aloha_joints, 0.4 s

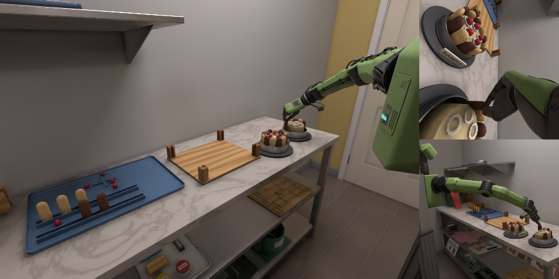R joints -41 87 45 39 42, 348 -767 934, 28 -51 -81, 87 50 -1, 0, tips 16 37 124, 17 57 125, 6 45 63, -10 43 56. Torso joints 719. Base. Camera 299 506 1323, 36 -85 -39, -92 -38 -3
[-0.715, 1.519, 0.785, 0.677, 0.727, 0.00, 0.016, 0.037, 0.124, 0.017, 0.057, 0.125, 0.006, 0.045, 0.063, -0.010, 0.043, 0.056, 0.719, 0.000, 0.000, 0.000]

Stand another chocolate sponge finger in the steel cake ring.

[-0.714, 1.520, 0.781, 0.682, 0.728, 0.00, 0.017, 0.046, 0.121, 0.018, 0.049, 0.122, 0.006, 0.045, 0.062, -0.010, 0.043, 0.056, 0.700, 0.000, 0.000, 0.000]
